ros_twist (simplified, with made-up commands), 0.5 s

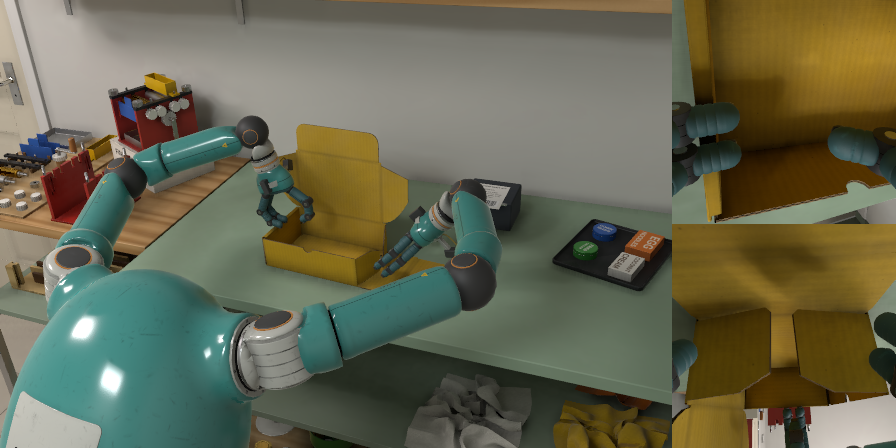R 601 -176 54, -5 69 -72, -100 -7 0, 105, tips 0 -62 146, 12 60 147, -12 60 147. L 578 68 84, 8 -30 -95, 5 -95 31, 46, tips 0 32 130, 12 -31 131, -12 -31 130. Base. Camera -652 -838 942, 73 47 -49, 51 -86 -7

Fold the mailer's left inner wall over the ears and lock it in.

right_twist: {linear: {x: 0.001, y: 0.030, z: -0.021}, angular: {x: -0.01, y: 0.01, z: -0.03}}
right_gripper: {position: 0.071}
right_thumb: {thumb_x: 0.000, thumb_y: 0.020, thumb_z: 0.000}
right_index: {index_x: 0.000, index_y: -0.035, index_z: -0.019}
right_middle: {middle_x: 0.000, middle_y: -0.036, middle_z: -0.018}
left_twist: {linear: {x: 0.001, y: 0.000, z: -0.027}, angular: {x: -0.02, y: 0.00, z: -0.01}}
left_gripper: {position: 0.047}
left_thumb: {thumb_x: 0.000, thumb_y: 0.000, thumb_z: 0.000}
left_index: {index_x: 0.000, index_y: 0.000, index_z: 0.000}
left_middle: {middle_x: 0.000, middle_y: -0.002, middle_z: 0.001}
cmd_vel: {linear: {x: 0.000, y: 0.000}, angular: {z: 0.000}}
